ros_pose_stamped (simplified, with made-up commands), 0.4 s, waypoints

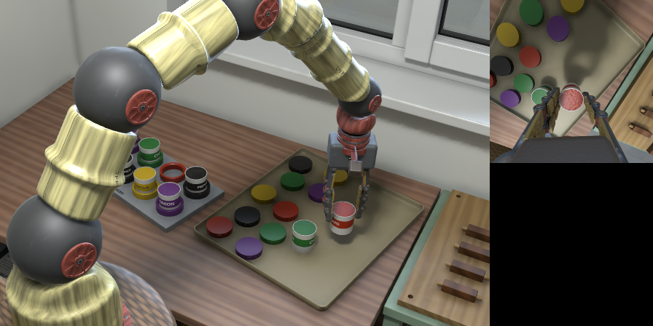R 680 -27 103, -1 0 -100, 71 -71 0, 49. Base. Camera -318 -705 1117, 57 56 -60, 71 -70 2
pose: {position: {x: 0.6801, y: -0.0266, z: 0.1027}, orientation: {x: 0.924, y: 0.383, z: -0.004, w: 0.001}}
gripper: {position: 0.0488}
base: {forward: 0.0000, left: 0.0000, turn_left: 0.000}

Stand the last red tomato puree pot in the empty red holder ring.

pose: {position: {x: 0.6515, y: 0.0581, z: 0.1427}, orientation: {x: 0.926, y: 0.378, z: -0.005, w: -0.001}}
gripper: {position: 0.0461}
base: {forward: 0.0003, left: -0.0006, turn_left: 0.000}
